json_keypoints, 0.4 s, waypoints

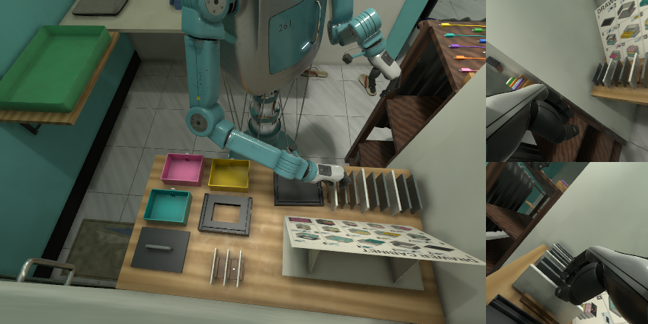R 502 -133 86, 28 28 -92, 65 65 40, 16, tips 15 32 124, 21 63 125, 4 62 125. L 390 152 227, 8 7 -99, -96 -25 -9, 16, tips 15 -31 124, 21 -62 125, 4 -62 125. Base. Camera 601 -555 878, -40 26 -88, 63 77 -6
{"right": {"points": [468.4, -166.9, 196.3, 490.4, -144.8, 79.0, 513.5, -121.7, 93.1], "thumb": [15.4, 31.7, 124.4], "index": [21.1, 62.6, 125.4], "middle": [4.2, 62.1, 125.5]}, "left": {"points": [380.8, 143.8, 346.6, 372.9, 147.2, 225.5, 407.8, 156.3, 228.9], "thumb": [15.3, -31.0, 124.4], "index": [21.1, -62.2, 125.4], "middle": [4.2, -62.4, 125.4]}, "base": [0.0, 0.0, 0.000]}

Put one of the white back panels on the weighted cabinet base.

{"right": {"points": [468.1, -166.4, 173.7, 493.2, -142.0, 58.2, 509.8, -125.4, 68.2], "thumb": [15.4, 36.7, 124.4], "index": [21.1, 57.6, 125.4], "middle": [4.2, 57.1, 125.5]}, "left": {"points": [380.7, 144.0, 346.5, 372.8, 147.3, 225.4, 407.8, 156.5, 228.8], "thumb": [15.4, -30.8, 124.4], "index": [21.0, -62.2, 124.7], "middle": [4.3, -62.6, 125.5]}, "base": [0.1, 0.1, 0.000]}
